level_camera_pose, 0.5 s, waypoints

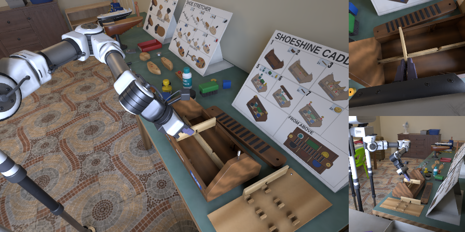R 4 447 438, 54 81 25, 43 0 -90, 5. Base. Camera 514, -6 66 75, 100 9 0
R501612359554581525543500410005 B500500500

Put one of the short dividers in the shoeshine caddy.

R501615359554581525542500409000
